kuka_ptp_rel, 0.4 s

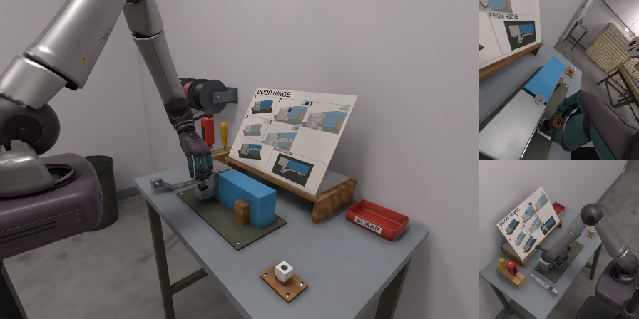R joints -11 40 21 107 -50 67 154, 445 77 107, 1 0 -100, -1 -100 0, 21, tips 15 29 124, 21 65 125, 4 65 126, -13 60 122, -27 62 110. Torso joints 775. Base. Camera 116 -547 416, 57 74 -35, 79 -61 -1

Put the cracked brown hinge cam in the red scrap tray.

PTP_REL {A1 0.46, A2 -3.70, A3 0.49, A4 -0.02, A5 2.18, A6 2.23, A7 -3.00}
GRIP(6.4)
